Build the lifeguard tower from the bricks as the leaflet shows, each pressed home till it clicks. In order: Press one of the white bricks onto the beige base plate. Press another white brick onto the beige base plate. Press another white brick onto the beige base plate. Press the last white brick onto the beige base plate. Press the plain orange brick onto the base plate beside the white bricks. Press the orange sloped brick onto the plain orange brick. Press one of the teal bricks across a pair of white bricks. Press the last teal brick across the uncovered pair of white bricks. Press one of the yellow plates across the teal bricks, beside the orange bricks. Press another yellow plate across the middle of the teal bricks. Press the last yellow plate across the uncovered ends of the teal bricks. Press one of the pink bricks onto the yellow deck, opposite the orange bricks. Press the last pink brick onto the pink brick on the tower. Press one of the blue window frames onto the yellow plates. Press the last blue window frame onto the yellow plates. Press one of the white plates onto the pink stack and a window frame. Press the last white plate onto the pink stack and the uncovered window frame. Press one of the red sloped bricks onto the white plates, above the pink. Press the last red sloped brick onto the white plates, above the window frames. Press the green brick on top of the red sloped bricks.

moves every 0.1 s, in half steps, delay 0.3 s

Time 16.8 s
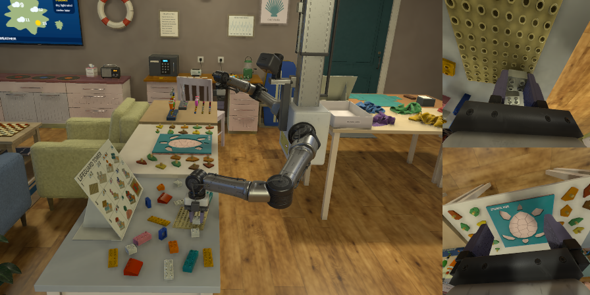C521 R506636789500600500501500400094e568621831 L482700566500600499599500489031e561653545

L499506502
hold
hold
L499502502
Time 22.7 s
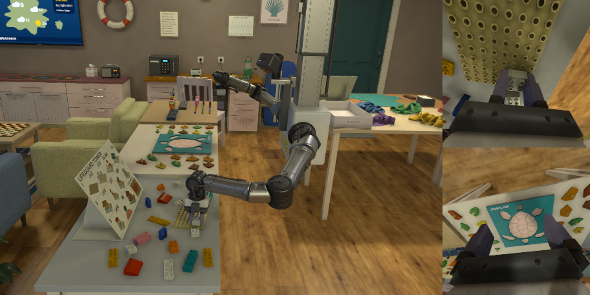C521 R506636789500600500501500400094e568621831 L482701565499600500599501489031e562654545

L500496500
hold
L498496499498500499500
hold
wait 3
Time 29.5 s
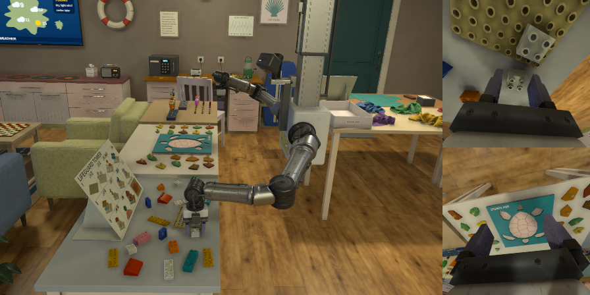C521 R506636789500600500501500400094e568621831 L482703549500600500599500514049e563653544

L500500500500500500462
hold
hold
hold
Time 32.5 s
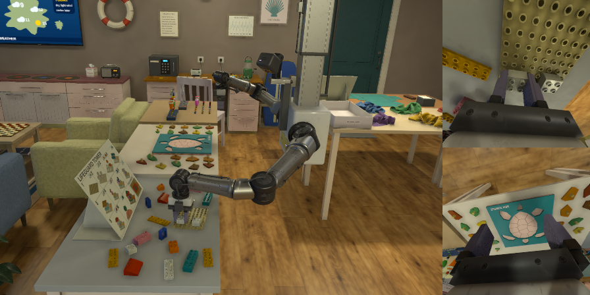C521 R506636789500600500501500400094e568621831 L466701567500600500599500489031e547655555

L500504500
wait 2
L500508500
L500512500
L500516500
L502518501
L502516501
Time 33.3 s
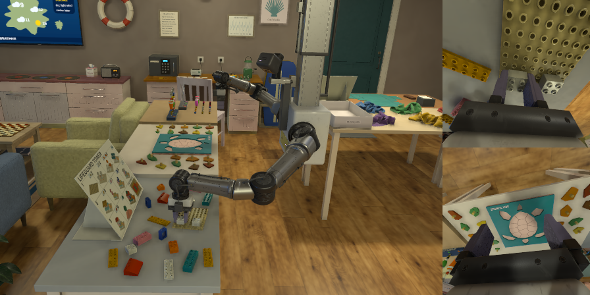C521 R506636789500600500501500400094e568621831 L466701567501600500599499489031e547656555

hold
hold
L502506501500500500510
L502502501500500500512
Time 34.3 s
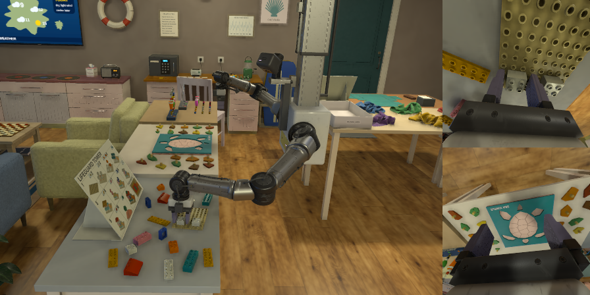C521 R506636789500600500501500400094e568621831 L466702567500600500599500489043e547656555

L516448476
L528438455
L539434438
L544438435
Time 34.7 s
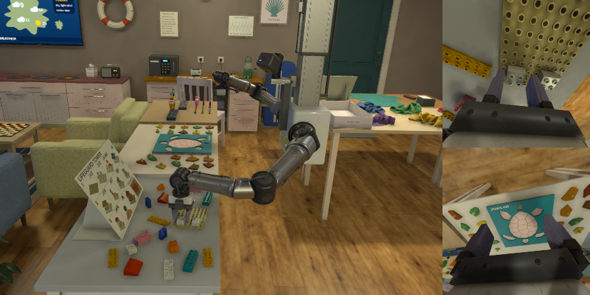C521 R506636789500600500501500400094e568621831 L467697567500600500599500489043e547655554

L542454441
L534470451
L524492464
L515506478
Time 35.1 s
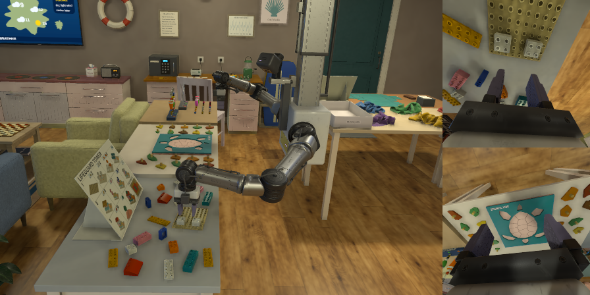C521 R506636789500600500501500400094e568621831 L475684555500600500599500489043e554649548

L506510489
L501506498
hold
hold
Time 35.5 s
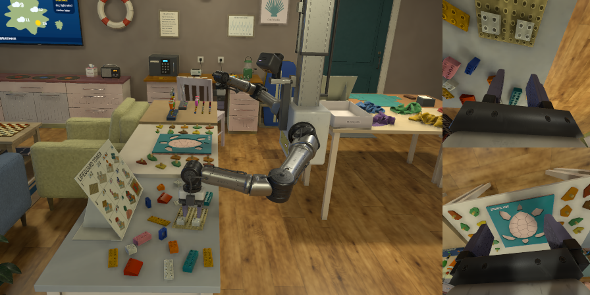C521 R506636789500600500501500400094e568621831 L479683548500600500599500489043e560647544

B500501499
B500506493
B500516481
B500528467
B499540454
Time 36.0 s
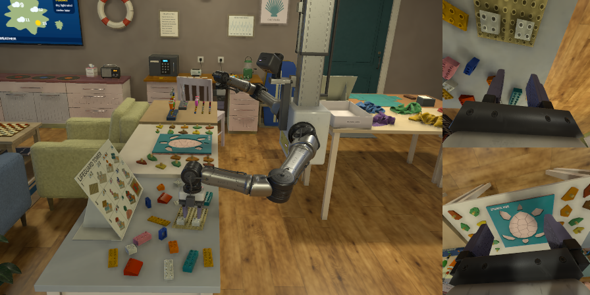C521 R506636789500600500501500400094e569621831 L479684548500600500599500489043e560647544

B497550442
B495558433
B492564426
B488567423
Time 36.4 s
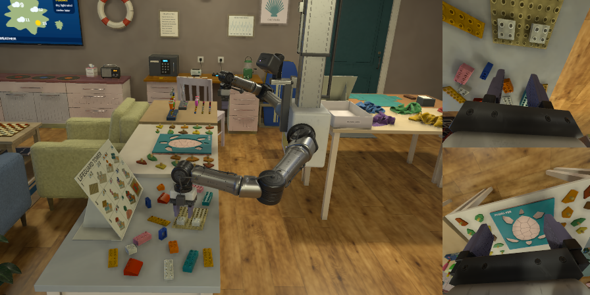C521 R515635788500600500493500400094e581621824 L468684550500600500598500480043e549647539

B484567422
B480564423
B478559427
B478552434
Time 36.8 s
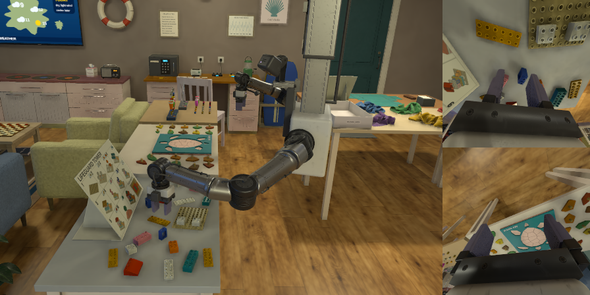C521 R540636779500600500472500404094e613621802 L446683556501600500592500461043e522647529

B479544443
B481534455
B486523468
B493510482
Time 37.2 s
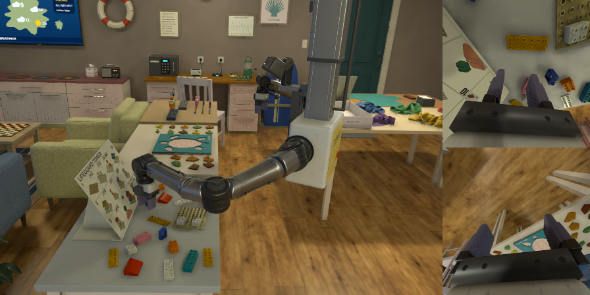C521 R570636765500600500453500412094e645621772 L431684566501600500582499442043e499647524

L498500506500500500500
L500500506
hold
hold
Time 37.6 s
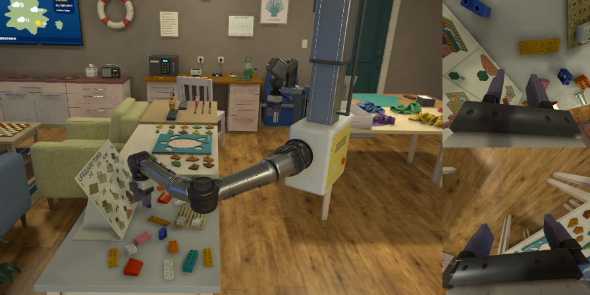C521 R584636756500600500444500417094e660621755 L426684572501600500575499434043e490647524

hold
hold
hold
L499502485500502500506
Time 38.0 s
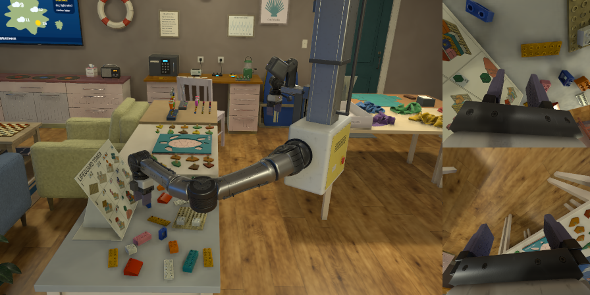C521 R584636757500600500444500417094e660621756 L426684573501600500575499434043e490647524

L499504463500504500500
L498508437500508500500
L497512418500510500500
L496518404500510500500
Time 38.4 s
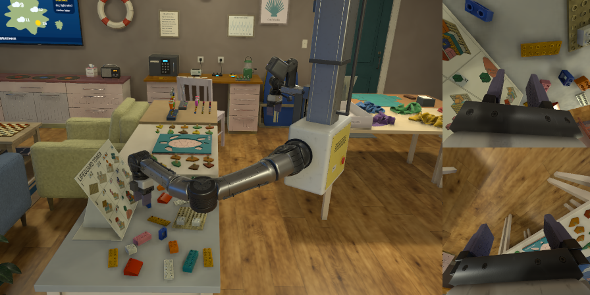C521 R584636757500600500444500417094e660621756 L426684572501600500575499434043e491647524

L496520398500512500500
L497522396500512500500
L497522396499512502500
L497522401499512502500
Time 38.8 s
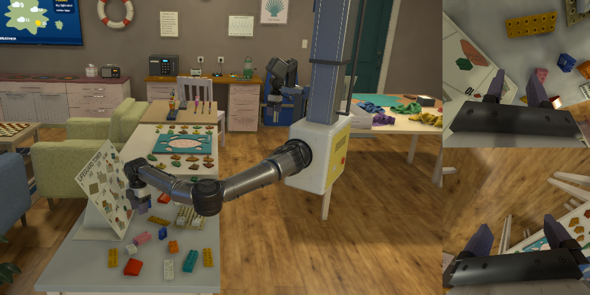C521 R584636757500600500444500417094e660621756 L425686557501600500571499429043e495645515

L497520407500512500500
L497520422500510500500
L497518439500508500500
L500518460500506500500
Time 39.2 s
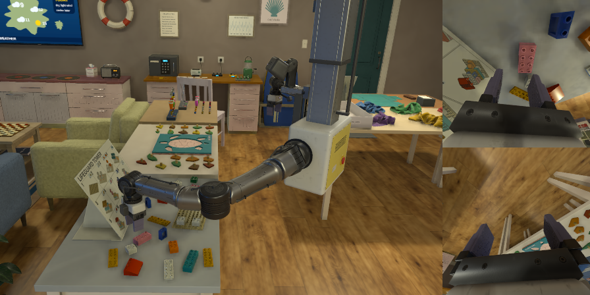C521 R584636757500600500444500417094e660621756 L425691535500600500564500423049e502642507

L498516476
L500512489500502500500
hold
L500500500
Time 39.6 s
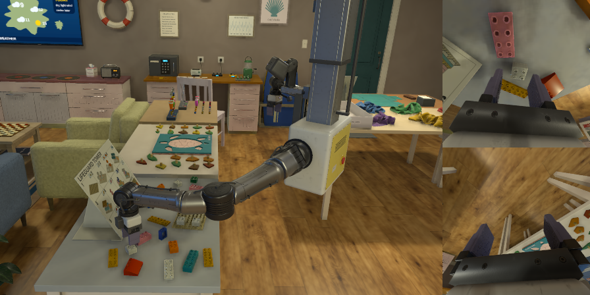C521 R584636757500600500444500417094e660621756 L425695522500600500559500420049e504641504

hold
L500502500
L500512500499498502500
L500522500499496502500
L500528500500496500500
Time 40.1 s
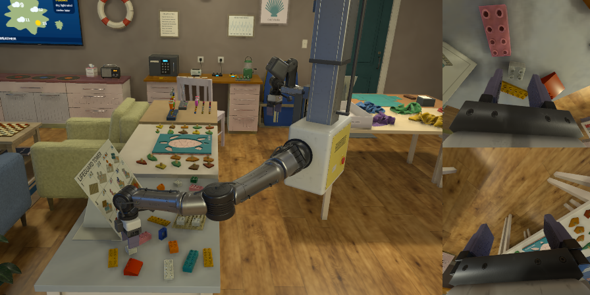C521 R584636757500600500444500417094e660621756 L425696521500600500559500419049e504642504

L500528500500498500489
L499524502
L500518500
L500510500
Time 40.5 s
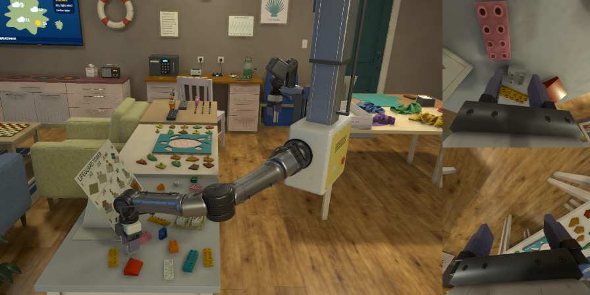C521 R584636757500600500444500417094e660621756 L425701521500600500560500420049e504643504

hold
hold
L500500500500500500463
hold
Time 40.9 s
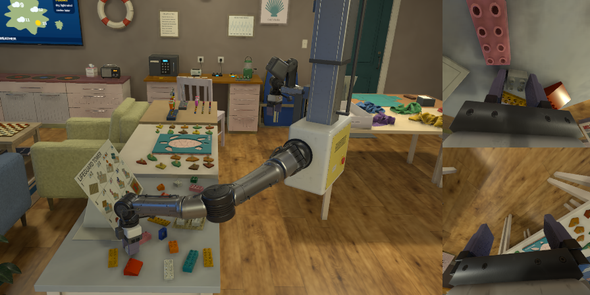C521 R584636757500600500444500417094e660621756 L425704521499600500560500420038e504644504

hold
hold
hold
hold
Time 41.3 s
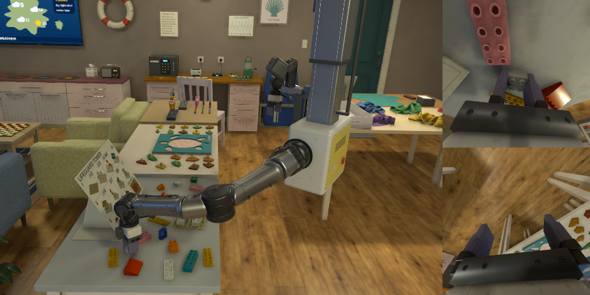C521 R584636757500600500444500417094e660621756 L425704521499600500560500420031e504644504

L502482501500502500500
L504462506500506500500
L520442520500514500500
L539436538500522500500
L559448559500526500500
L575468573501526498500
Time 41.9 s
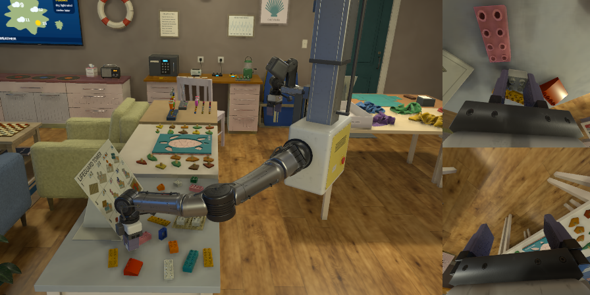C521 R584636757500600500444500417094e660621756 L426699522499600500558500419031e505643504

L582486582501526498500
L582494582501526498500
L582500582501526498500
L582504582501528498500
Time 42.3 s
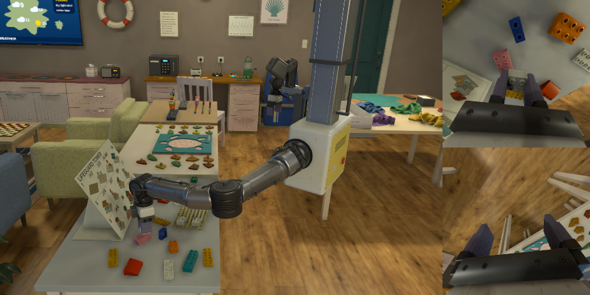C521 R584636757500600500444500417094e660621756 L438689534499600499543500410031e510636498

L582506582501528498500
L582508582501526498500
L583510585503526499500
L582512582502526501500
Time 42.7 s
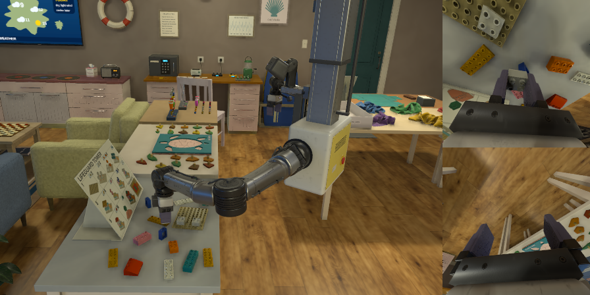C521 R584636757500600500444500417094e660621756 L454689551499600499524499403031e513633495

L579516579500526500500
L576520576501526498500e472530528
L563524565501522498500e475530527
L547528550500518500500e477528526
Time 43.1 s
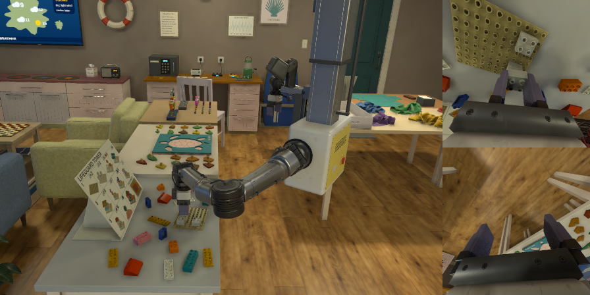C521 R584636757500600500444500417094e660621756 L471691568499600500506500400031e511635497

L528530528500512500500
L513526511500508500500
L504518501
L500512500
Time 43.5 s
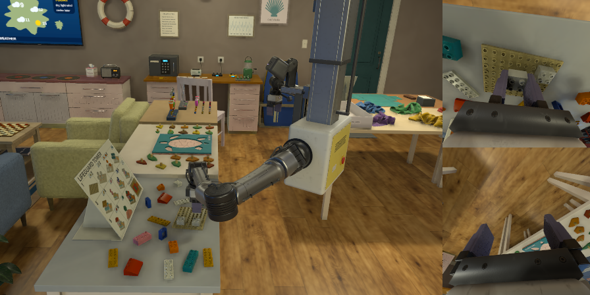C521 R584636757500600500444500417094e660620756 L483697581499600500491500400031e506641502

hold
hold
hold
hold
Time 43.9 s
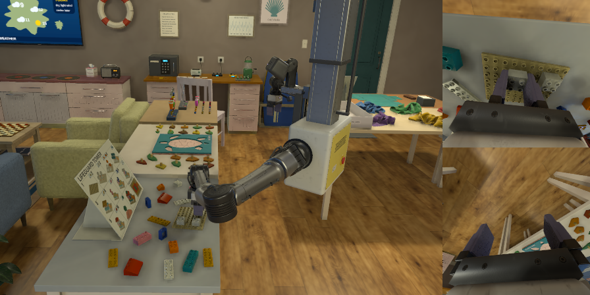C521 R584636757500600500444500417094e660621756 L484700581499600500489500401031e505643503

hold
L498502499
L498504499503498499500
L498506499
L501506498500500500500
L500506500
L500506500
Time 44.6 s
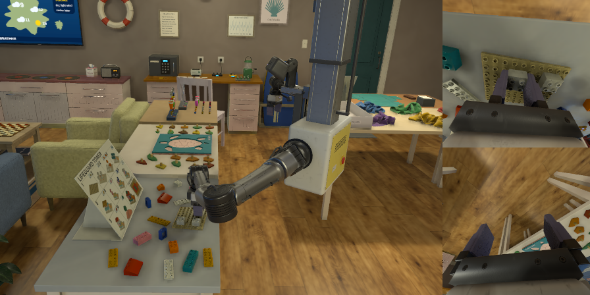C521 R584636757500600500444500417094e660621756 L483701581500600501490501401031e505643503

hold
L500506500
hold
hold
L500504500
hold
hold
L501502503
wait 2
L500504500
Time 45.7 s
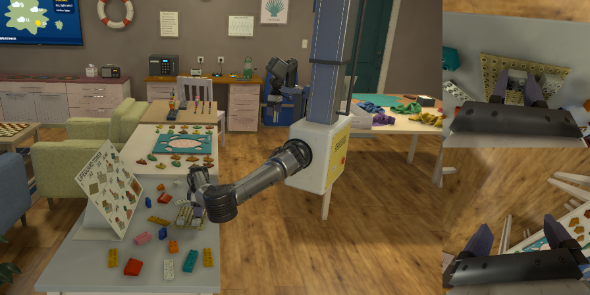C521 R584636757500600500444500417094e660621756 L483701581500600500489500401031e505643503

hold
L500504500
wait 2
L500508500
L500512500
L500516500
L500518500
hold
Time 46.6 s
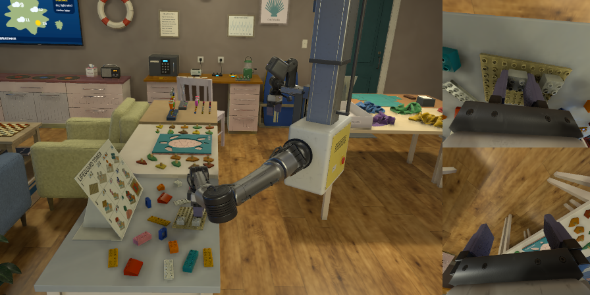C521 R584636757500600500444500417094e660621756 L484701581500600500489500401031e505644503

hold
L500508500500500500510
L500502500500500500512
L500500500
hold
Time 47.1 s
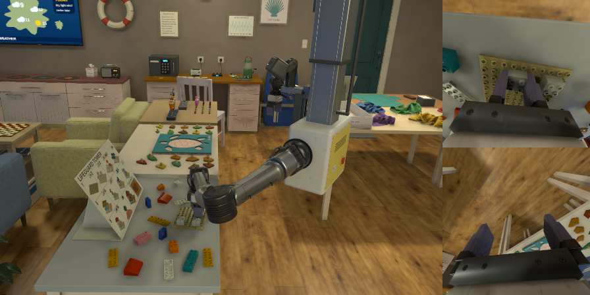C521 R584636757500600500444500417094e660621756 L483702581499600500489500401031e505644503

hold
L500496500
L500480500
L498464506500502500506
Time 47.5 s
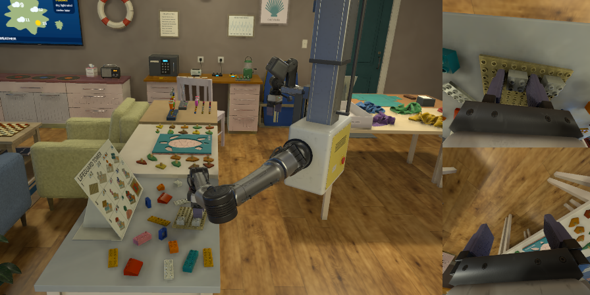C521 R584636757500600500444500417094e660621756 L484702581500600500489500401043e505644503

L484462537500510500500
L471470572500518500500
L462482601500522500500
L458490610500522500500e440544603
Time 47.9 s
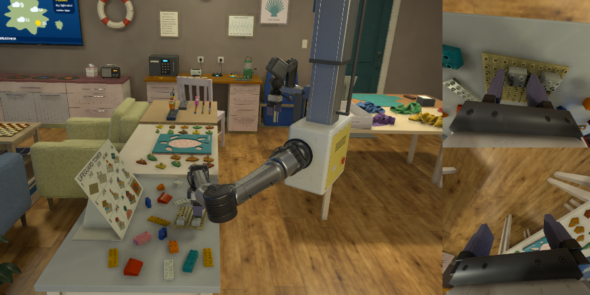C521 R584636757500600500444500417094e660621756 L483698582499600500489500401043e505643503

L456494610500524500500e445538612
L455496607500524500500e454532611
L457498608500524500500
L457498608500524500500
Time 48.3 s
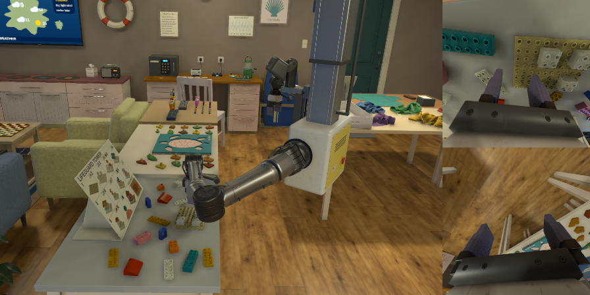C521 R584636757500600500444500417094e660621756 L476694600500600500475500403049e494652520

L456500610500524500500
L457500608499522502500
L458502606501522503500
L459504602502522501500
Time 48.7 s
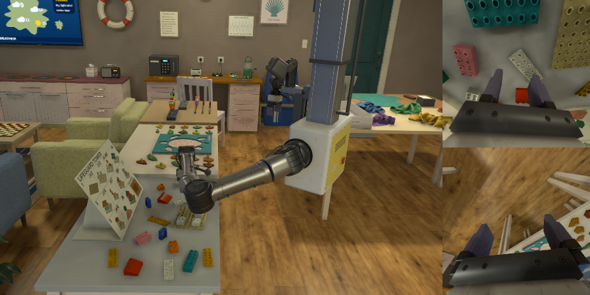C521 R584636757500600500444500417094e660620756 L467693622501600500459500409049e485658543

L462506588502520501500
L471508572499516502500
L480514548499512502500
L488518527502508501500
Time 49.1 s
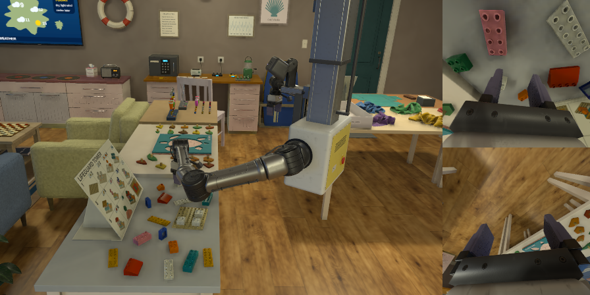C521 R584636757500600500444500417094e660621756 L458693644501600500444500417049e482658566

L492512510502504501500
hold
hold
L500500500
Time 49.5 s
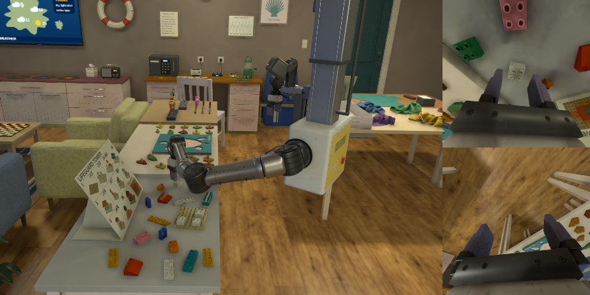C521 R584636757500600500444500417094e660621756 L453696655501600500437500422049e482658579

L500502500
L498512499
L499524497
L499530497
L501530498500500500489
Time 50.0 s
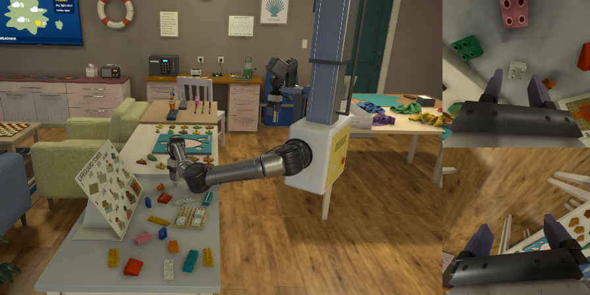C521 R584636757500600500444500417094e660621756 L453696655500600500436500423049e482658579

L500524500e500504500
L499518502
hold
hold
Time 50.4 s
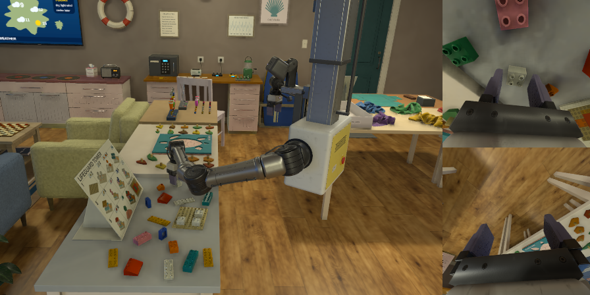C521 R584636757500600500444500417094e660621756 L452702655500600500436500423049e483660579

hold
L500500500500500500463
hold
hold
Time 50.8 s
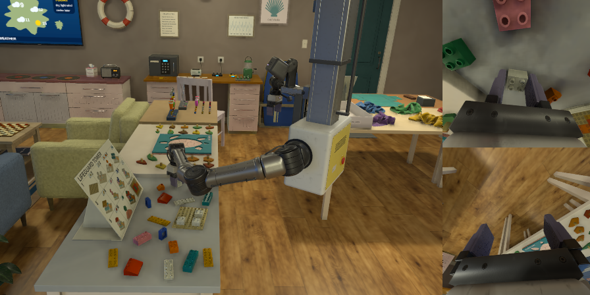C521 R584636757500600500444500417094e660621756 L452704655500600500436500423038e483660579

hold
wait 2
L504488491500504500500
L504476478500510500500
L508472450500520500500
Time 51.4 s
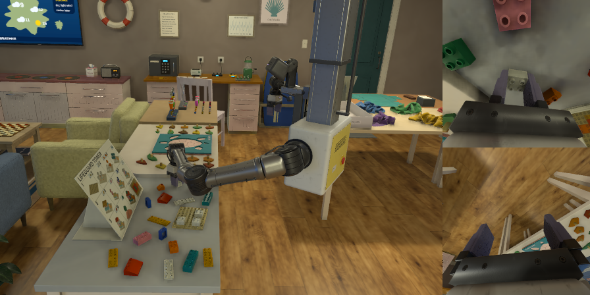C521 R584636757500600500444500417094e660621756 L452704655500600500436500423031e483660579

L515480422500530500500
L520488403500536500500
L522490397498540499500
L519492398498540499500
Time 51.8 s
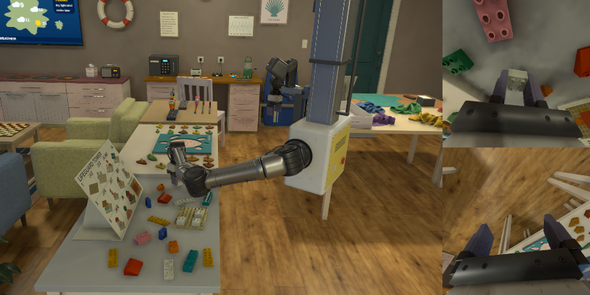C521 R584636757500600500444500417094e660621756 L454699648500600500429500430031e482659574

L519492398500540500500
L520494396500540500500
L522496397499540497500
L520496396499538497500
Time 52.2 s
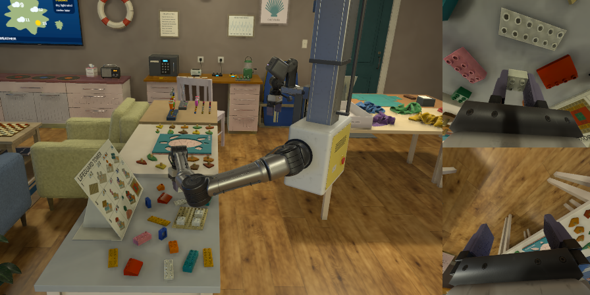C521 R584636757500600500444500417094e660621756 L458697628499600500412499452031e483658553

L519496398500538500500e535466402
L519498398500538500500e540462406
L520502403500538500500e541460415
L517504415500532500500e540468428
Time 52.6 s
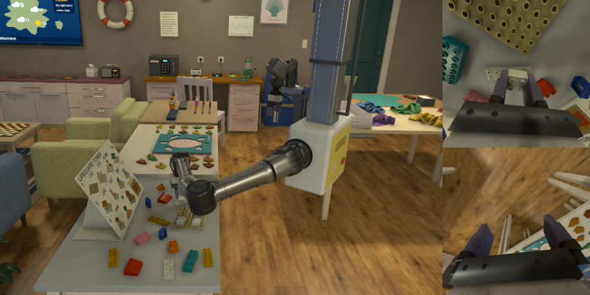C521 R584636757500600500444500417094e660621756 L463696606500600500402500478031e488654531

L513508432500526500500
L507512458498518499500
L503518480498510499500
L502516494500504500500
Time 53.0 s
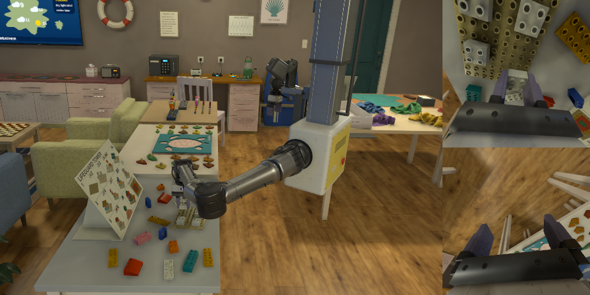C521 R584636757500600500444500417094e660621756 L467697587499600500400499503031e497646513

L501510498
L500504500
hold
hold
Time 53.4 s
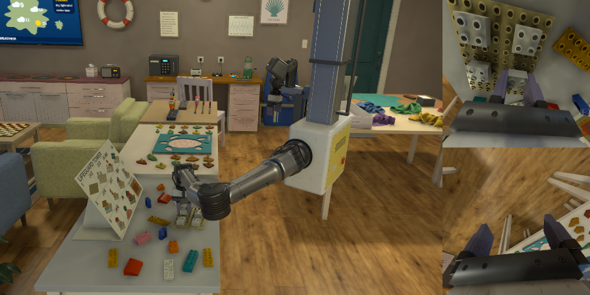C521 R584636757500600500444500417094e660621756 L468700583500600500401500510031e500645509

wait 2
L499502502
L499504502499502497500
L499506502
L500506500500500500500
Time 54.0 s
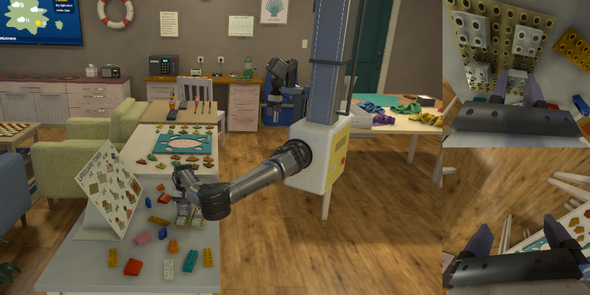C521 R584636757500600500444500417094e660621756 L468700583500600500401500510031e500645509

L500506500
L500506500
hold
hold
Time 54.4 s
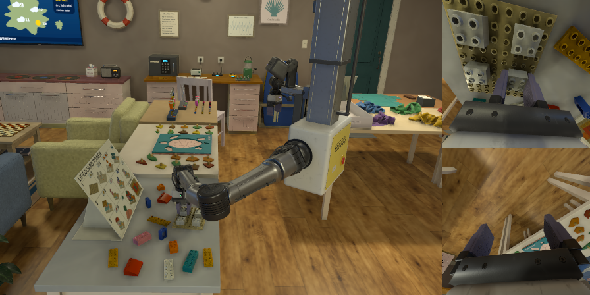C521 R584636757500600500444500417094e660621756 L467701583500600500401500510031e500645509

L501504498
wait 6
L501506498
hold
hold
hold
L503504497
hold
hold
hold
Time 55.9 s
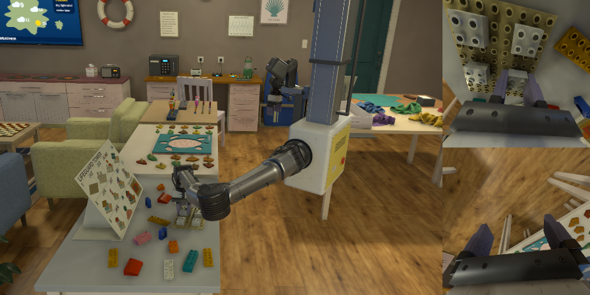C521 R584636757500600500444500417094e660621756 L467701583500600500401500510031e500645509

hold
L501504498
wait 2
L501508498
L501512498
L501516498
L501518498
hold
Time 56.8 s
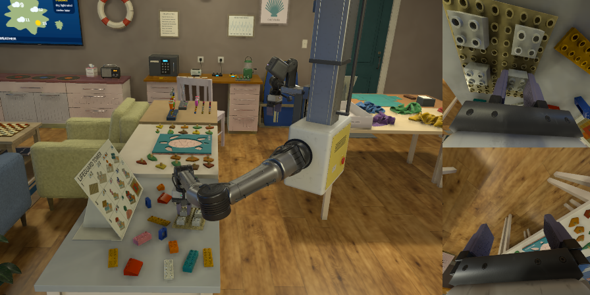C521 R584636757500600500444500417094e660621756 L468702583500600500401500510031e500645509

hold
L501508498498500499510
L501502498498500499512
L501500498
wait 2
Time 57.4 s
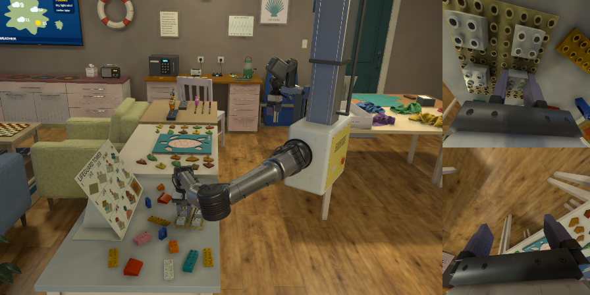C521 R584636757500600500444500417094e660621756 L468702583500600500401500510031e500646509

L500498500
L500484500
L500468496
L497460469502494501500
